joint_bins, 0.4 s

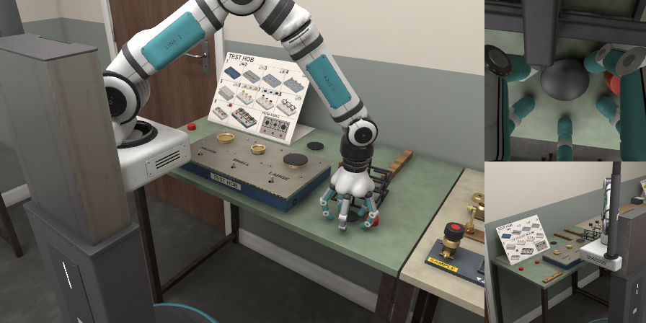R joints 52 47 98 0 35 80, 396 -434 15, 0 0 -100, -67 -74 0, 72, tips 0 -43 147, 41 -14 146, 26 36 146, -27 36 147, -42 -14 146. Torso joints 695. Base. Camera -418 -760 632, 68 57 -47, 63 -77 -3

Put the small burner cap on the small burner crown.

128 128 128 128 128 128 94 128 133 128 125 129 128 126 125 128 129 126 128 131 130 128 128 128 128 128
